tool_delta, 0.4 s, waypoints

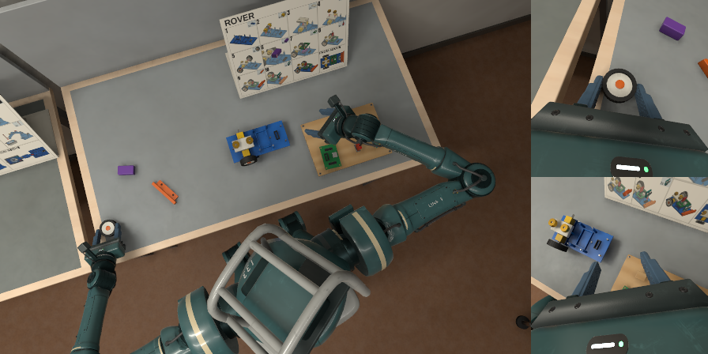R 163 1038 356, -50 79 35, 58 0 81, 71. L -532 1189 22, -25 64 72, 95 1 32, 57. Base. Camera 2008, 0 99 17, 100 0 0

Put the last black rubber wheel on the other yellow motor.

L532499472500500500490 B500500500
